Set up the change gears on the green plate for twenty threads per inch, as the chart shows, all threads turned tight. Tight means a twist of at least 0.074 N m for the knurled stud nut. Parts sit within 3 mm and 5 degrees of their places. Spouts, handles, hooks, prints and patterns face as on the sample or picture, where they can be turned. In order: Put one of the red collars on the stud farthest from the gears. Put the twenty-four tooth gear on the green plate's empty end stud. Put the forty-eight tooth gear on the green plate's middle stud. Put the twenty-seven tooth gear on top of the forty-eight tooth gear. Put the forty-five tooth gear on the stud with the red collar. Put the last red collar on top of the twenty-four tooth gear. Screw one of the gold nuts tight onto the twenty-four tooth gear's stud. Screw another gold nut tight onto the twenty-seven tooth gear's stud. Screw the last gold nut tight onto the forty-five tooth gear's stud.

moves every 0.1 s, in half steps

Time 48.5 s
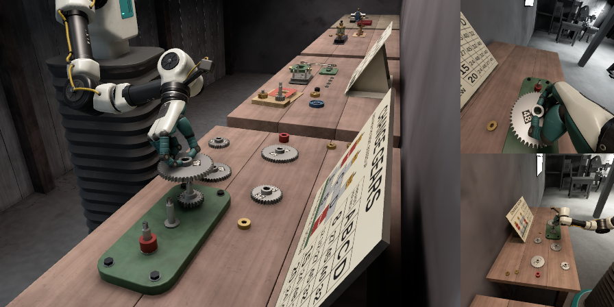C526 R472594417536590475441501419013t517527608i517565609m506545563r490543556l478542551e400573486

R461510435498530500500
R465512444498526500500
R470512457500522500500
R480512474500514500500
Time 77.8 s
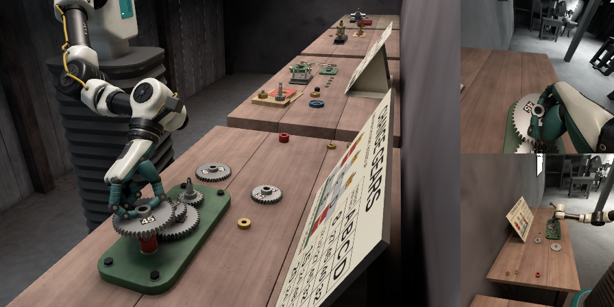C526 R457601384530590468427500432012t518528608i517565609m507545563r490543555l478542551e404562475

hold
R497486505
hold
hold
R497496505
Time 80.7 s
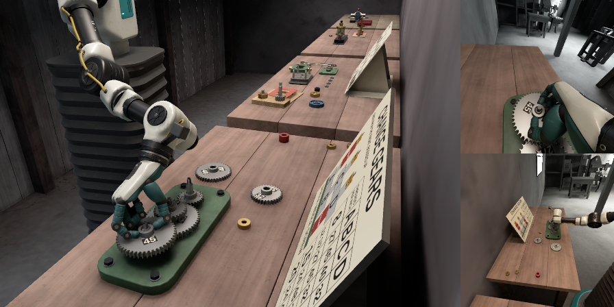C526 R457612384525590464417500444017t517524608i517568609m507545563r490543555l478542551e416561480

R497484505t499492499i499507499m500499506l500499503
R499472504t500495498i500503499m500501507r500498507l501498506
R499450504t501500499m500500506r500500504l500500503
R500436508m500500505r500500503l500500503
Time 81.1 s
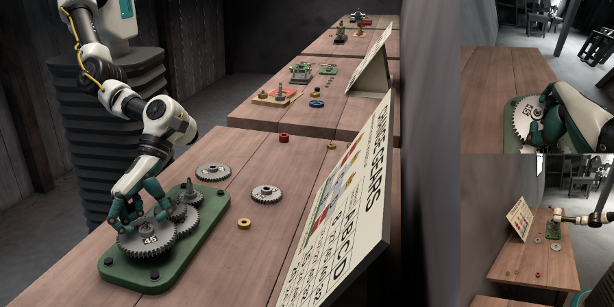C526 R457608384525590464417500444027t516517607i516575608m507545570r490541562l479540556e414561479

R505442513t500502500m500499504r500500502l500500502
R508462519r500500502
R506482517r500500502
Rr500500502l500500501
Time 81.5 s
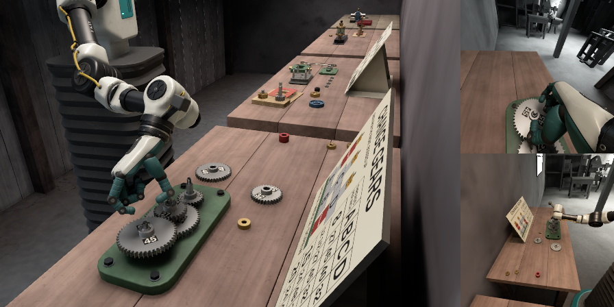C526 R458600386525590464417500444025t516519607i516575608m507544574r490541564l478540558e412561478

hold
Rr500499501
Rl501499501
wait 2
R500496502
hold
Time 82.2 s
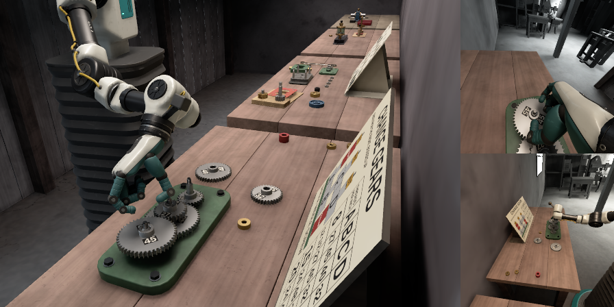C526 R458600387525590464417500444025t516519607i516575608m507544574r490540566l479539560e412561478

hold
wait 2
Rt501498504i499503505
Rt503491513i498512514
Rt501480517i498524516
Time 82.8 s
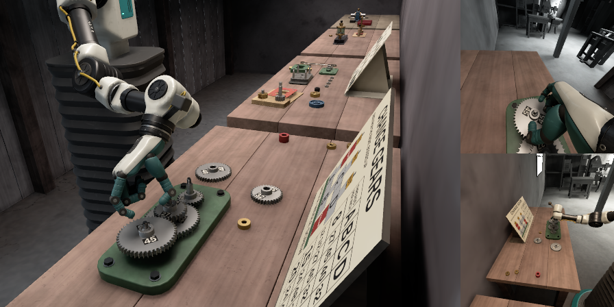C526 R459600386525590464417500444034t518514615i515583619m507544574r490540566l479539560e412561478

Rt498473512i500526509
Rt500478505
Rt498487499i501507499
hold
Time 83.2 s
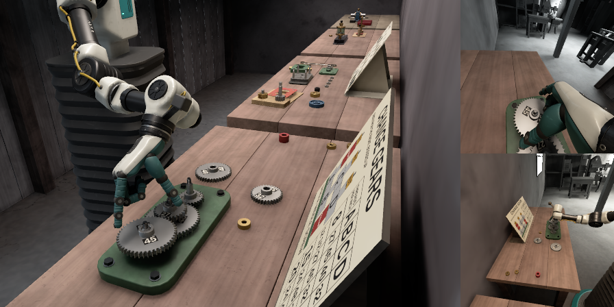C526 R459600386525590464417500444070t517489624i515605624m507544574r490540566l479539560e412561478

hold
hold
R503490512500496500500t499510502i500494502
R509484523500492498500t500517502i500488502
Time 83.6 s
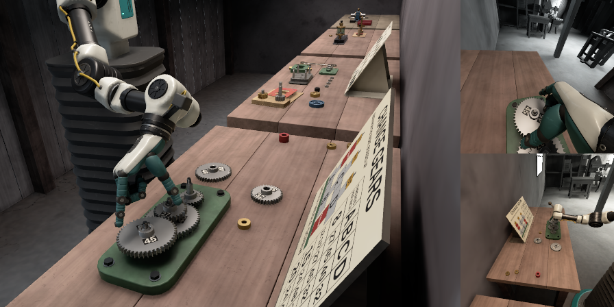C526 R459600387525590464418500443065t515493624i515603625m507544574r490540566l479539560e412562478

R522484542500482498500t500516501
R532488563500474498500t500511500i500488500
R542496581500466498500t500510499i500490499
R548500588501462496500t500512500i500490500
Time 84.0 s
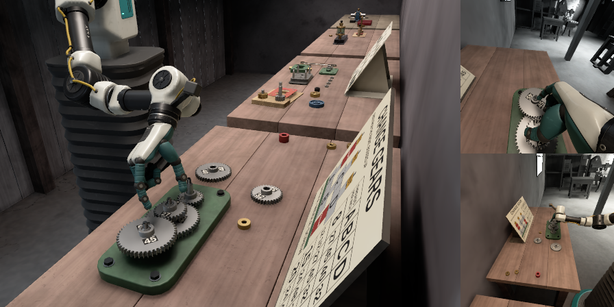C526 R466598400533589469430501429041t515509624i515587625m507544574r490540566l479539560e405567480

R551504591501458496500t500506500i500488500
R551504591501458496500t500504500i500494500
R551506593499458496500t500502500i500495500
R553506591499458496500i500497500
